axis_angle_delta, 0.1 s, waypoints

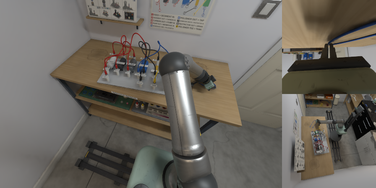R 641 -152 825, 30 -72 -62, 93 38 0, 5. Base. Camera 2 173 1421, 56 19 -80, 32 -95 0

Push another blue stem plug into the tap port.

position: -1.0 -0.6 -0.9; rotation: 0.04 0.00 -1.00 1.0; gripper: 0.0
base: 0.0 -0.1 0.0
